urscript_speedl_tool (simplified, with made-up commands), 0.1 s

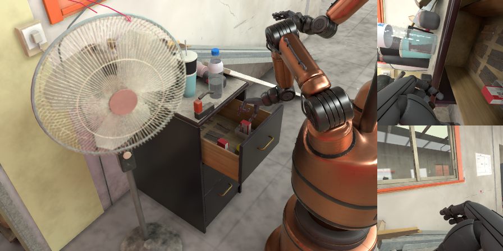R 307 625 1358, -84 45 29, 17 -29 94, 81, tips 13 -10 103, 18 89 104, 3 90 105, -11 90 102. L 183 993 1226, -45 84 -28, 80 24 -55, 31, tips 12 -9 105, 13 -67 106, 5 -36 62, -8 -34 56. Camera 1245, -4 64 76, 100 7 0

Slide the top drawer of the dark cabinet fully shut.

right: speedl(in_tool([0.000, 0.000, 0.000, 0.00, 0.00, 0.00]), a=5)
right: rq_move(0)
right: set_thumb([0.000, 0.000, 0.000])
right: set_index([0.000, 0.000, 0.000])
right: set_middle([0.000, 0.000, 0.000])
right: set_ring([0.000, 0.000, 0.000])
left: speedl(in_tool([0.002, 0.209, -0.086, 0.34, 0.00, -0.40]), a=5)
left: rq_move(177)
left: set_thumb([0.000, -0.010, 0.000])
left: set_index([0.000, 0.017, 0.000])
left: set_middle([0.000, 0.000, 0.000])
left: set_ring([0.000, 0.000, 0.000])
